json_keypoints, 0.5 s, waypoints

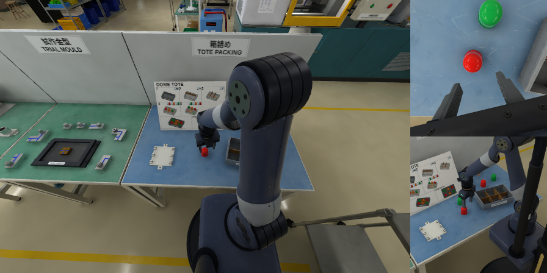R 392 159 94, 0 -1 -100, 31 -95 0, 60. Base. Camera 14 157 713, 59 2 -80, 3 -100 0
{"arm": {"points": [391.9, 159.8, 214.5, 379.1, 197.3, 94.3, 404.1, 120.9, 94.7]}, "base": [0.0, 0.0, 0.000]}

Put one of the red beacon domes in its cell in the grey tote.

{"arm": {"points": [407.4, 166.6, 211.4, 393.1, 204.5, 91.5, 420.7, 129.0, 91.3]}}
